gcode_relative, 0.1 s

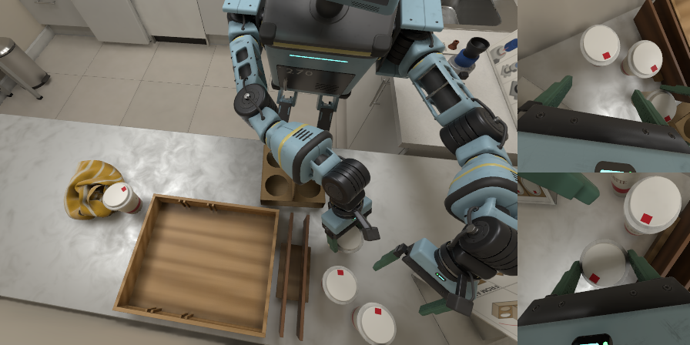R 642 151 96, 30 30 -91, 73 -69 1, 83. L 738 261 136, 36 -28 -89, -58 -82 3, 108. Base. Camera 801 -25 726, -42 -12 -90, -21 98 -4

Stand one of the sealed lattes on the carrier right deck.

T1 G91 G1 X0.2 Y-0.7 Z6.0 A0.0 B0.0 C0.0 S77.1
T2 G91 G1 X0.4 Y-0.2 Z0.0 A0.0 B0.0 C0.2 S108.1
